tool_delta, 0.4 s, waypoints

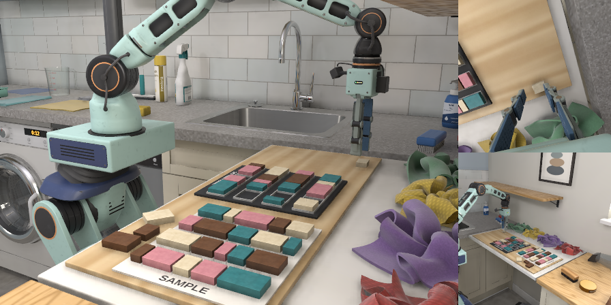R 317 260 1028, 0 100 0, 56 0 83, 47. Base. Camera 325, 0 26 96, 100 0 0

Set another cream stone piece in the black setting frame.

R495513513499500487500 B500500500
